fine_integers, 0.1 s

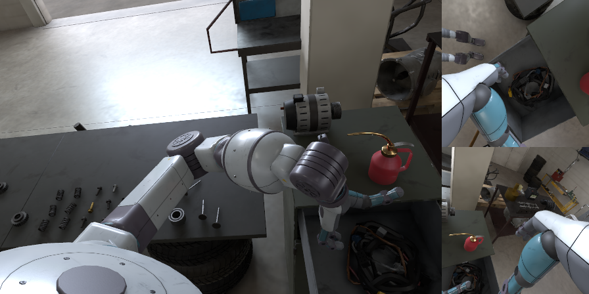R 679 -140 1523, 0 0 -100, 100 0 0, 119, tips 21 -14 152, 30 130 154, 6 130 155. L 611 -66 1177, 61 -61 -51, 36 -36 86, 119, tips 21 44 130, 30 -160 130, 6 -161 131. Camera 150 -192 1852, 43 59 -69, 71 -69 -15
67856,-14007,152308,-22208,-22215,-44,11900,2126,-1357,15191,2996,12956,15361,573,13025,15452,61139,-6618,117678,19741,8177,4678,11900,2138,4442,13000,3007,-15970,13031,576,-16062,13102

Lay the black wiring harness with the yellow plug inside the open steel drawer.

67905,-13990,152272,-22205,-22213,-38,11900,2124,-1353,15192,2997,12954,15362,572,13023,15453,61067,-6193,119776,19755,8163,4626,11900,2130,4457,12982,2993,-15922,13114,580,-16045,13109
